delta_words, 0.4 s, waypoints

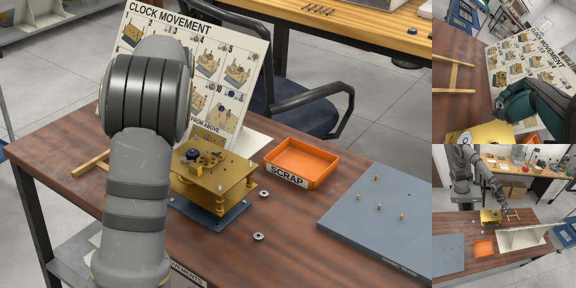R -93 567 864, 1 100 -2, -8 2 100, 10, tips 14 27 104, 21 51 106, 5 50 105. Base. Camera 702, 0 57 82, 100 1 0

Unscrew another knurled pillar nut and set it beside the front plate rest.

R left 44 down 76 near 3 tipaway 1 cw 41 close 10t501513496i498493498m500495498 B500500500
